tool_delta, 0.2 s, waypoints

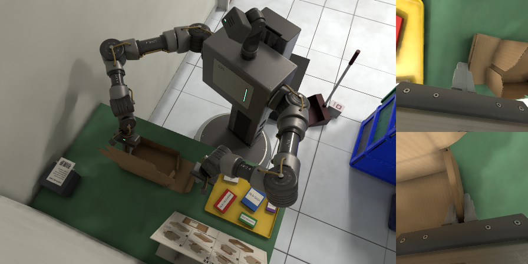R -343 1276 518, -15 93 -34, -92 0 39, 9. L -11 1245 373, -30 95 2, -87 -28 41, 0. Base. Camera 1310, -1 90 44, 100 1 0

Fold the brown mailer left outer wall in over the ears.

R500498500499500501498 L497518528493509502500 B500500501
